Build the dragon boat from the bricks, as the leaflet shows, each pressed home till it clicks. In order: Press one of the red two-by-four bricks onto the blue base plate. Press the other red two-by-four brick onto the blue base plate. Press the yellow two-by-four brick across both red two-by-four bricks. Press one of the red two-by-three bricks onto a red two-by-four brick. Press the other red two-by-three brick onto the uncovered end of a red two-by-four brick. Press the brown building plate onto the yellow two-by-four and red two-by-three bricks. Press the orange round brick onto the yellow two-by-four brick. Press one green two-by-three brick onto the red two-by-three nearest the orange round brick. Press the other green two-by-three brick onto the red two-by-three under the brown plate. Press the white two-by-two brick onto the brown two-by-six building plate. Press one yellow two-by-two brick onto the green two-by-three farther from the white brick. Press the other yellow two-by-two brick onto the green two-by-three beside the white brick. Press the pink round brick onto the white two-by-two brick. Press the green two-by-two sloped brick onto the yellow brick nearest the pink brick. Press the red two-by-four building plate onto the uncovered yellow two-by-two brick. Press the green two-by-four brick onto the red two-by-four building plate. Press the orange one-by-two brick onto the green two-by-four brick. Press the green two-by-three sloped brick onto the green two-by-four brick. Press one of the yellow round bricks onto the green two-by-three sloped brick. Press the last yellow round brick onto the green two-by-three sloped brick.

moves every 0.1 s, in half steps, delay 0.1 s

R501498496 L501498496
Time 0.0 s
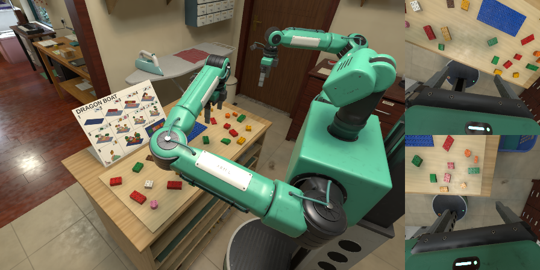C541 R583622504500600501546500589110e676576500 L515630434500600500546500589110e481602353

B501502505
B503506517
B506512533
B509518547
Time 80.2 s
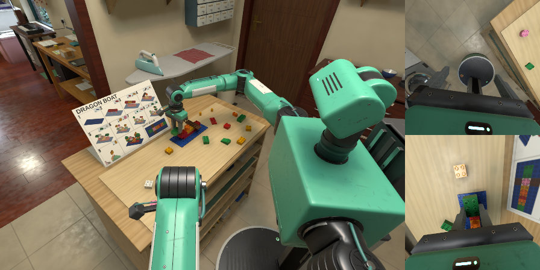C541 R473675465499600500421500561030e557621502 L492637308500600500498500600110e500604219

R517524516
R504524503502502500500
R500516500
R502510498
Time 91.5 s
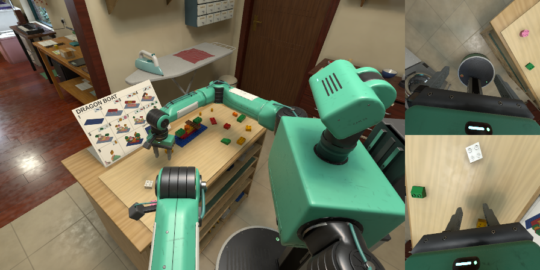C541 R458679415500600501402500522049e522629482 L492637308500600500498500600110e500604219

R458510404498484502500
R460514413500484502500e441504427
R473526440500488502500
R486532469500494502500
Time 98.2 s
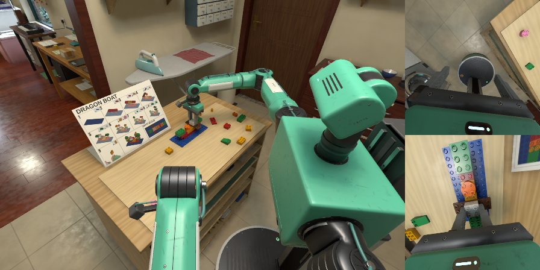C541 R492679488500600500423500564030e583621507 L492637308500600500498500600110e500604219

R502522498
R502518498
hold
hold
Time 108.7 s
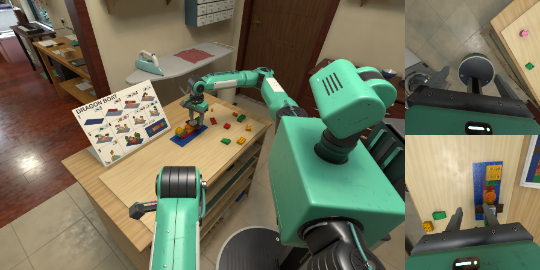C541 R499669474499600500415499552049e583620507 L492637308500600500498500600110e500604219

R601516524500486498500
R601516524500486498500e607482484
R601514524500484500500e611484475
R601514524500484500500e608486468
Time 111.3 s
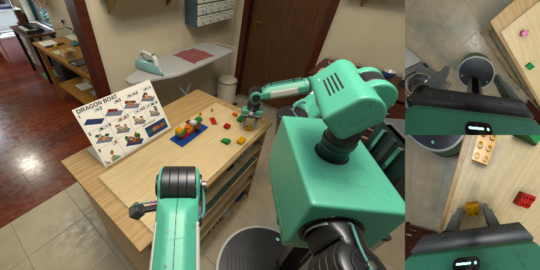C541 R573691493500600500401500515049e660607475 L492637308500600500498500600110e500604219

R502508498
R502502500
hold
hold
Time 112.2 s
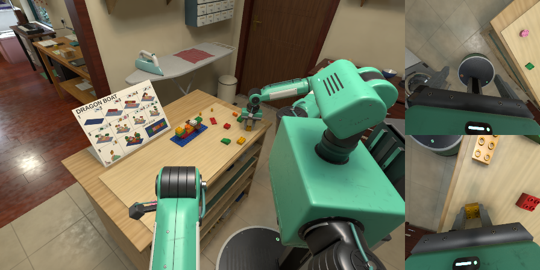C541 R573693493500600500401500514030e659607476 L492637308500600500498500600110e500604219

hold
R494480499500502500500e502508500
R482464498500506500500
R453462501500512500500
R424466503500516500500
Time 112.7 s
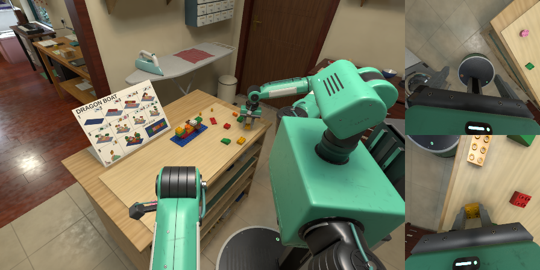C541 R570688493500600500402500517030e659608476 L492637308500600500498500600110e500604219

R409472505500518500500e426518565
R405474504502520500500e418522563
R406474502502520500500e417518559
R406472502500520500500e412516554
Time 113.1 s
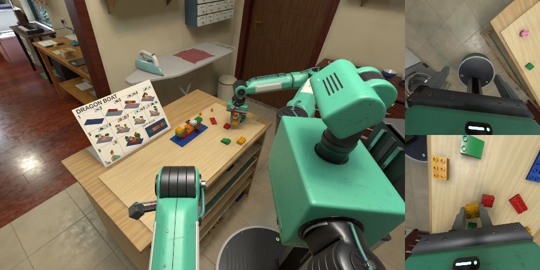C541 R550683494500600500405500531030e643611489 L492638308500600500498500600110e499604219

R405472504500520500500e407516549
R408474502500518500500e410516541
R406472502502518502500e405516536
R408474502502520500500
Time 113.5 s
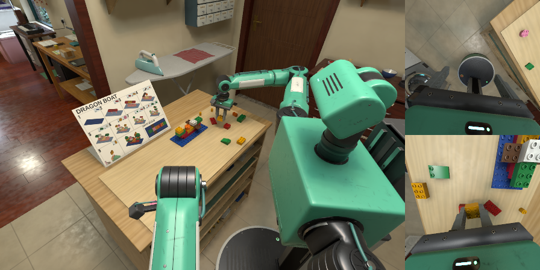C541 R528677495500600500411501545030e623614500 L492637308500600500498500600110e500604219

R407472504502520500500
R407474504500518500500
R414480503500518502500
R427490500502516502500
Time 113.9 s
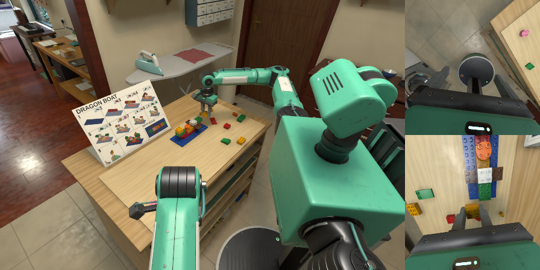C541 R507671496501600499418501558030e602617506 L492637308500600500498500600110e500604219

R457506500502510500500
R486520499
R498522500
R500516498500500502500
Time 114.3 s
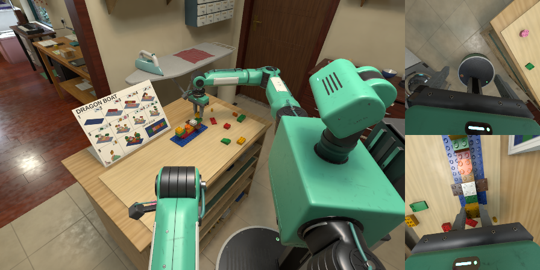C541 R499674497501600500422500563030e591619507 L492637308500600500498500600110e500604219

R503510496
R503504496
R500500498
hold
hold
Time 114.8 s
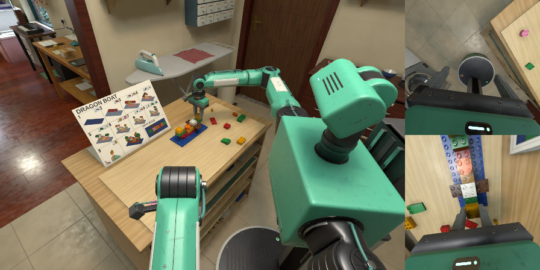C541 R499676497500600500422500563030e591619507 L492637308500600500498500600110e500604219

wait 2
R501506496
R499514494
R497518493
R497518493
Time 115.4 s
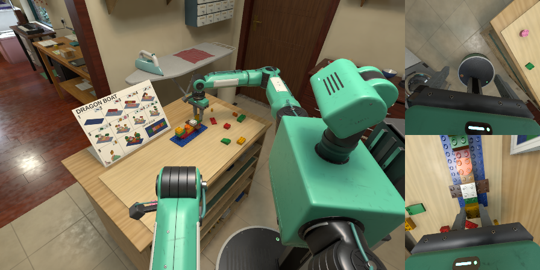C541 R498677496500600500422500563030e591619507 L492637308500600500498500600110e500604219

hold
hold
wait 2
R500510498
R502500498
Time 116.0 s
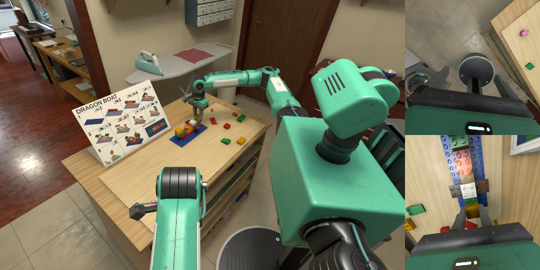C541 R498677496500600500423500563030e590619507 L492637308500600500498500600110e500604219

hold
R502498498500500500514
hold
hold
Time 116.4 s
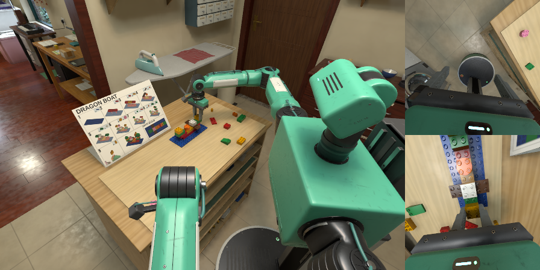C541 R498677496500600500422500563040e591619507 L492637308500600500498500600110e500604219

R502498498
R502494498
R502474498
R501450494500500500505
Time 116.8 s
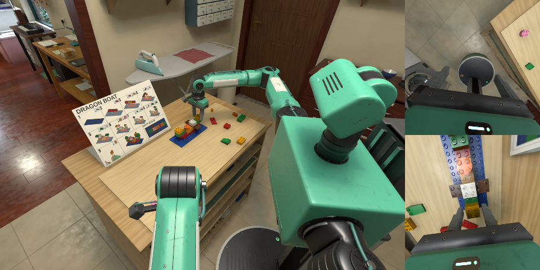C541 R498676496500600500422500563044e591619507 L492637308500600500498500600110e500604219

R494438476500504500500
R487440453500508500500
R478466426500510500500
R474498407500512500500
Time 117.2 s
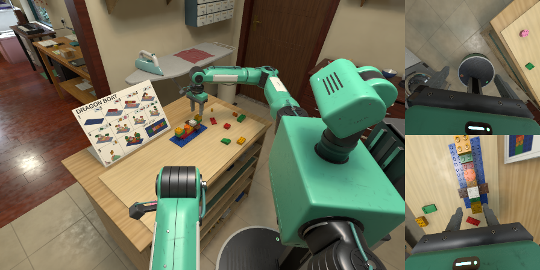C541 R497665491500600500424500566049e588619507 L492637308500600500498500600110e500604219

R471512398500514498500
R469514398500514500500
R471512398500514500500e426506492
R473512399500514500500e423502487
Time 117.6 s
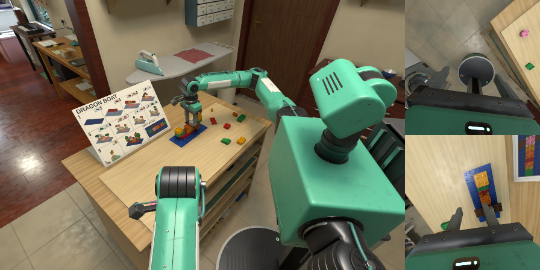C541 R489667467500600500432500574049e575621506 L492637308500600500498500600110e500604219

R471512398500512500500
R471512400500512500500
R471512400500514500500
R471512398498514500500
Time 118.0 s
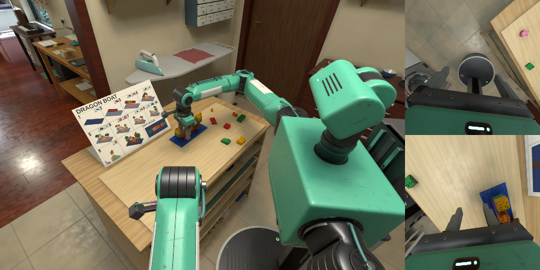C541 R482670445500600501441499580049e557622502 L492637308500600500498500600110e500604219

R471512398498512502500
R471512400500512502500e415506457
R471514400500514500500
R471512400500514500500
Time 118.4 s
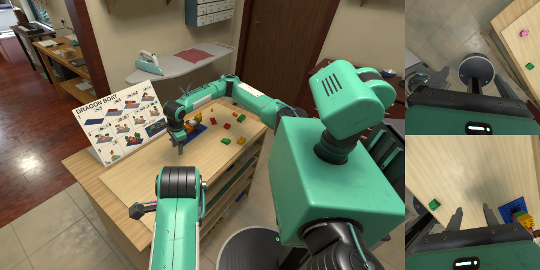C541 R475673423500600501449500586049e538624494 L492637308500600500498500600110e500604219

R471514398500512500500
R471512400500512502500
R470512402500514502500e428508431
R471512400498514502500e431506425
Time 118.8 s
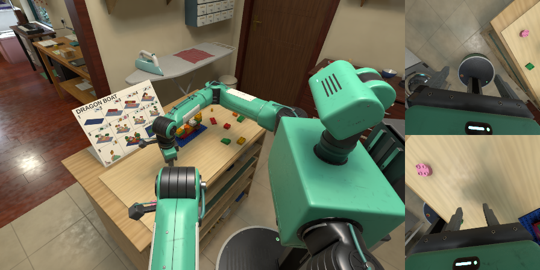C541 R467677400500600501459499591049e519627480 L492637308500600500498500600110e500604219

R471512400498512502500
R470514402500512500500
R470514402500514500500
R474518407500512502500
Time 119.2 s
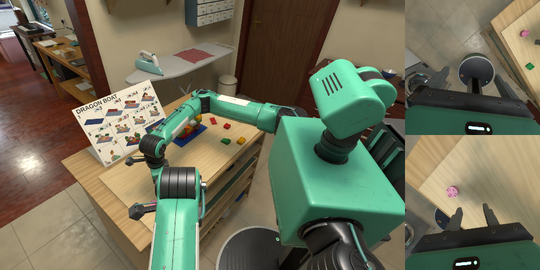C541 R460680378501600501468500595049e505629462 L492638308500600500498500600110e500604219

R483528433500508502500
R492534468500506502500e487514471
R498524489
R500508500
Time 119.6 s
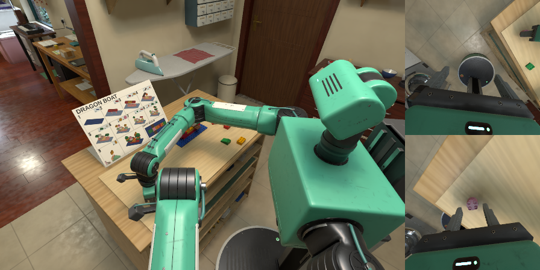C541 R456687365500600501474499597049e497633449 L492638308500600500498500600110e500604219

R502502502
hold
hold
hold
hold
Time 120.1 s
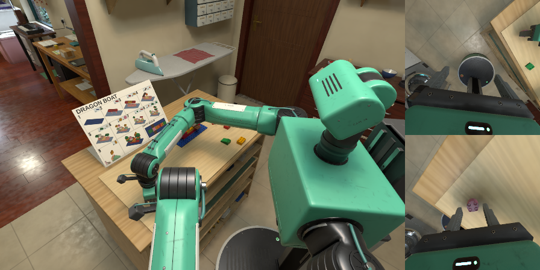C541 R456687365500600500474500597049e497633449 L492637308500600500498500600110e500604219

hold
R504498503
R503498505
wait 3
R502506500
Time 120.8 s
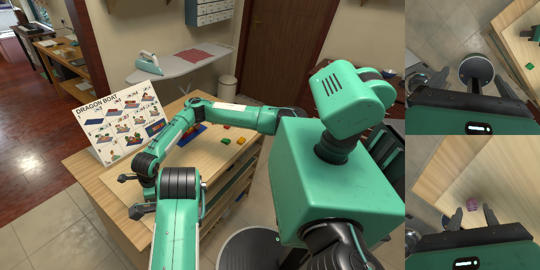C541 R456687366500600500474500597049e498633449 L492637308500600500498500600110e500604219

R502516502
R502524502500502500500
R502524500
R502516500
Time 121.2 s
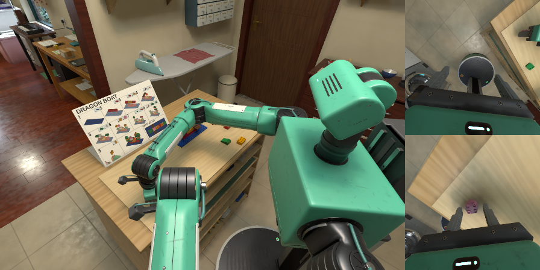C541 R456691366500600501475499597049e498635449 L492637308500600500498500600110e500604219

R502508500
hold
hold
R502498502500500500471
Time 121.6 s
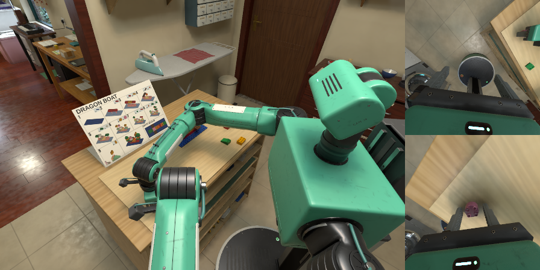C541 R456693366500600500475499597049e498636449 L492637308500600500498500600110e500604219

hold
hold
hold
hold
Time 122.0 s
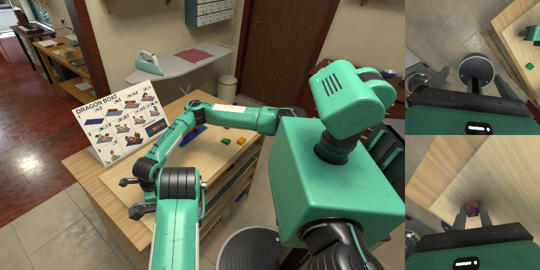C541 R456693366500600501475499597030e498636449 L492637308500600500498500600110e500604219

hold
R504480509500498500500
R508464524498496500500
R518464554498492500500
R526472585500488500500
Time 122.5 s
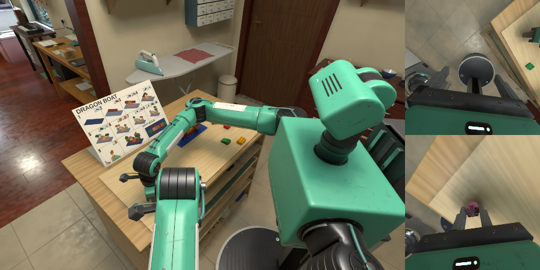C541 R457689370500600500473500596030e499635452 L492638308500600500498500600110e500604219

R529476600500486500500e549482581
R531478602500484500500e555476582
R531478600500484500500
R530478598500486498500
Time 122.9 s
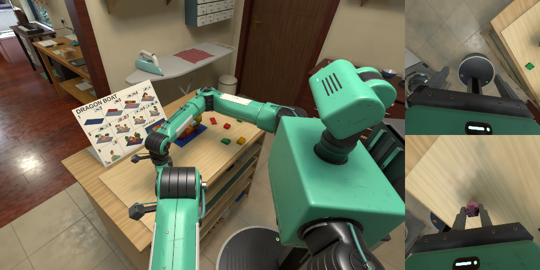C541 R464684392499600500462500592030e510630469 L492638308500600500498500600110e500604219

R528478597500486498500
R530480598502486500500
R530480598502486500500
R530480598500486500500
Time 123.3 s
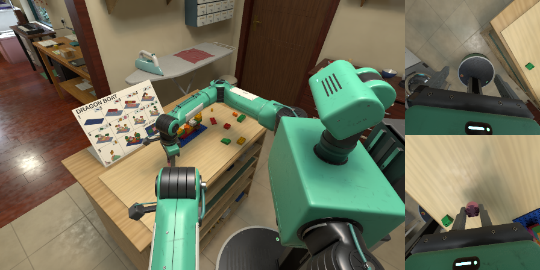C541 R470679414499600500452500588030e526628485 L492637308500600500498500600110e500604219

R530480598500486500500e578482550
R529480600500486498500e577482544
R530478598500486498500e576488537
R530478598502486500500e577488534
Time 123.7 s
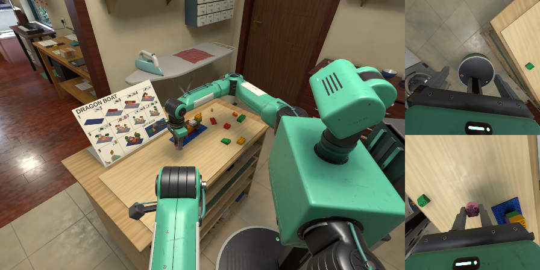C541 R476675436500600500442500582030e544624497 L492637308500600500498500600110e500604219

R530478598502486500500e576486529
R530480598500486500500
R529478600500486500500
R530478598502486500500
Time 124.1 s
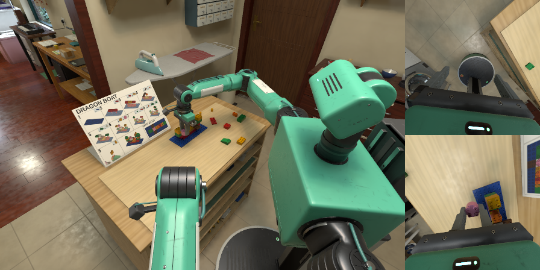C541 R483671458500600499434500575030e562622504 L492637308500600500498500600110e500604219

R530480596502486500500
R528482595500486500500
R526494587500488500500
R523510572502490500500
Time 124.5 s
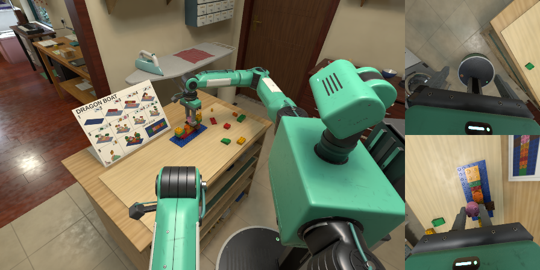C541 R489667480500600499426500567030e577620506 L492637308500600500498500600110e500604219

R512522541502492500500
R506530513
R502526500
R502516498
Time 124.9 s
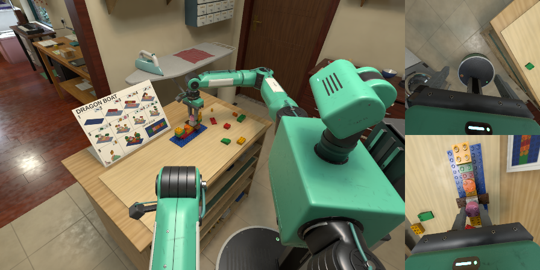C541 R492673488500600500423500564030e583620507 L492637308500600500498500600110e500604219

R502510498
R502506498
hold
hold
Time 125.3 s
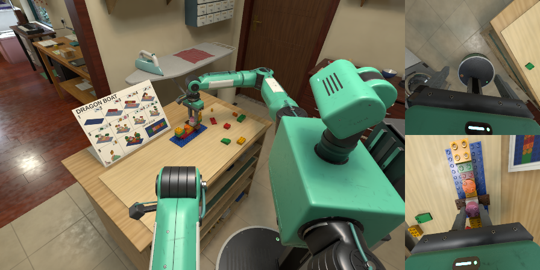C541 R492675488500600500423500564030e583620507 L492637308500600500498500600110e500604219

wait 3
R498500498500498498500
R496500497502498498500
R495500495
R497500495
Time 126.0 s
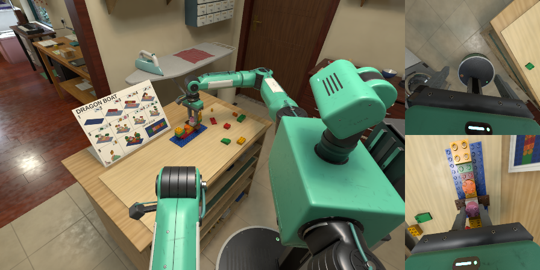C541 R491675488501600501422500563030e582621507 L492637308500600500498500600110e500604219

R500512498
R502522498
R502520498
hold
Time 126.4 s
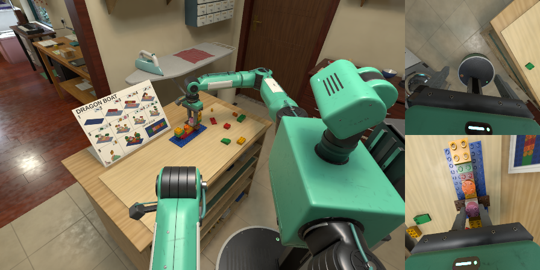C541 R491676488500600501422499563030e582621507 L492637308500600500498500600110e500604219

hold
hold
R502510500
R502502500
R502500500
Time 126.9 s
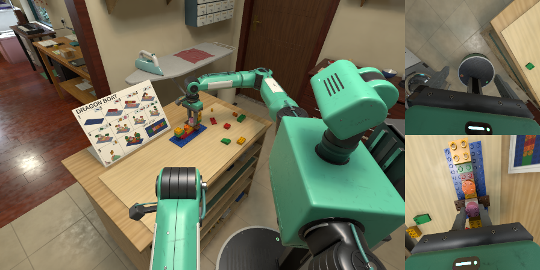C541 R491676488500600501422499563030e581621507 L492638308500600500498500600110e500604219

R502500500500500500514
hold
hold
hold
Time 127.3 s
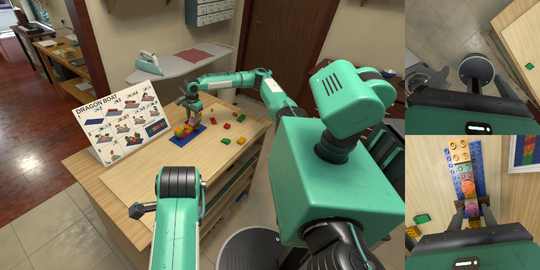C541 R491676488500600501422500563044e582621507 L492637308500600500498500600110e500604219

R503492496
R503472496
R501450494498500502506
R503438476
